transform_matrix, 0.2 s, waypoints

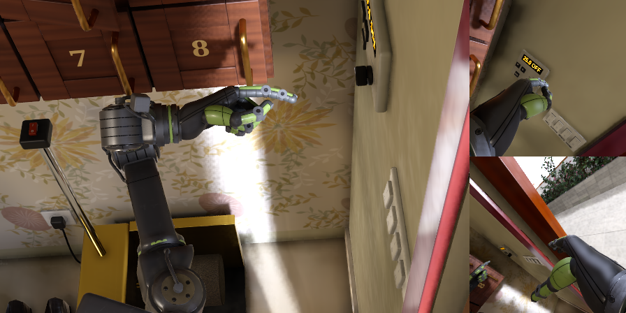R 313 -105 1443, -16 95 -27, 98 17 4, 96, tips 15 -12 123, 21 106 124, 4 106 125, -13 107 122, -28 104 102. L 228 359 1443, 80 -53 -28, -58 -80 -15, 0, tips 32 -81 94, 29 -111 121, 5 -40 69, -10 -38 61, -22 -37 58. Camera 244 -309 2412, -6 55 -83, 99 -5 -10
right matrix: -0.086 0.984 -0.156 0.313 0.258 0.174 0.950 -0.105 0.962 0.041 -0.269 1.443; gripper: 0.096; thumb: 0.015 -0.012 0.123; index: 0.021 0.106 0.124; middle: 0.004 0.106 0.125; ring: -0.013 0.107 0.122; little: -0.028 0.104 0.102
left matrix: 0.146 -0.579 0.802 0.228 -0.277 -0.803 -0.528 0.359 0.950 -0.145 -0.277 1.443; gripper: 0.000; thumb: 0.032 -0.081 0.094; index: 0.029 -0.111 0.121; middle: 0.005 -0.040 0.069; ring: -0.010 -0.038 0.061; little: -0.022 -0.037 0.058

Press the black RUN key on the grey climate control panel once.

right matrix: -0.086 0.984 -0.156 0.313 0.258 0.173 0.951 -0.105 0.962 0.041 -0.269 1.443
left matrix: 0.150 -0.572 0.806 0.228 -0.281 -0.807 -0.520 0.361 0.948 -0.148 -0.282 1.441; thumb: 0.033 -0.078 0.095; index: 0.029 -0.110 0.121; middle: 0.005 -0.041 0.064; ring: -0.010 -0.038 0.059; little: -0.022 -0.037 0.055
